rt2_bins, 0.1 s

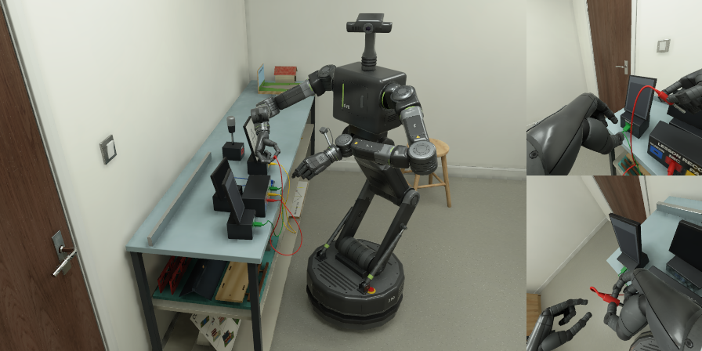R 507 5 254, -25 84 -47, 87 -1 -49, 1, tips 21 34 106, 22 56 108, 7 46 62, -10 44 56, -22 42 51. L 482 108 220, 45 -50 -74, -89 -31 -33, 9, tips 15 -30 124, 15 -64 125, 6 -43 74, -10 -40 66, -22 -39 59. Base. Camera 1470 1347 1078, -49 -73 -47, -82 58 -5

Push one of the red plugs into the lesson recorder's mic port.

0 118 133 131 126 127 134 255 128 128 128 128 128 128 128 128 128 128 128 128 128 128 128 131 140 137 134 124 119 232 128 128 128 128 128 128 128 128 128 128 128 128 128 128 128 128 128 128
